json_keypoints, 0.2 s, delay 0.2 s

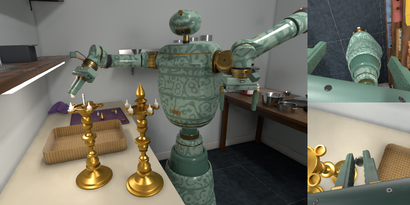R 645 -192 348, 70 2 -71, 3 -100 0, 16. L 257 365 284, -1 0 -100, 57 -82 0, 110. Base. Camera 1003 593 523, -71 -64 -28, -66 75 -3
{"right": {"points": [560.8, -194.9, 433.0, 644.7, -174.3, 347.8, 645.8, -210.4, 347.7]}, "left": {"points": [257.8, 365.1, 403.8, 293.8, 311.4, 283.6, 219.3, 418.0, 284.0]}, "base": [0.0, 0.0, 0.000]}

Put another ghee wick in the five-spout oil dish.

{"right": {"points": [601.6, -126.4, 450.3, 683.0, -96.0, 366.0, 688.3, -128.9, 365.8]}, "left": {"points": [257.4, 365.3, 403.9, 293.5, 311.4, 283.8, 219.0, 417.9, 284.0]}, "base": [-0.1, 0.0, 0.000]}
